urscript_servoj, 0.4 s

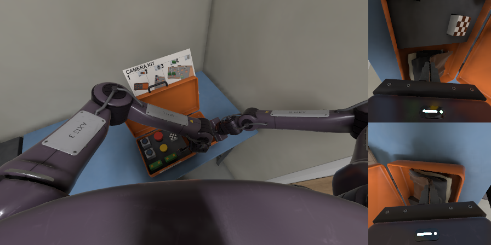R joints 76 54 -118 106 -23 -14 9, 460 -149 59, 31 38 -87, -80 -40 -46, 3. L joints 76 -6 -118 87 -65 -42 118, 422 -72 60, 49 1 -87, 80 39 45, 3. Torso joints 879. Base. Head -3 58. Camera 124 -6 725, 52 -2 -85, -5 -100 0
servoj([1.3210, 0.9472, -2.0611, 1.8443, -0.3946, -0.2513, 0.1656]) # right
rq_move(248) # right
servoj([1.3282, -0.1034, -2.0654, 1.5194, -1.1374, -0.7330, 2.0518]) # left
rq_move(248) # left
set_torso([0.879])
set_base([0.000, 0.000, 0.0000])
set_head([-0.0492, 1.0189])

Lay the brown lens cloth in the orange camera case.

servoj([1.3185, 0.9516, -2.0626, 1.8479, -0.3921, -0.2529, 0.1616]) # right
rq_move(247) # right
servoj([1.3245, -0.1058, -2.0665, 1.5172, -1.1374, -0.7345, 2.0521]) # left
rq_move(247) # left
set_base([0.000, 0.000, -0.0005])
set_head([-0.0489, 1.0175])
